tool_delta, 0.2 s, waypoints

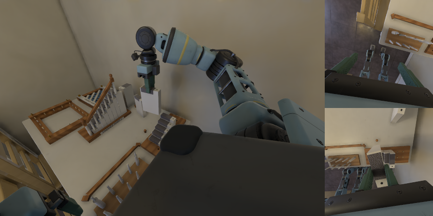R -58 249 473, -1 100 -1, 41 1 91, 31. L -210 304 -5, 0 100 0, 53 0 85, 110. Base. Head -57 38. Camera 607, 0 62 79, 100 0 0

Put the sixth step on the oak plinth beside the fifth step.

R453580466500500501469 L500499500500500500500 B500500500
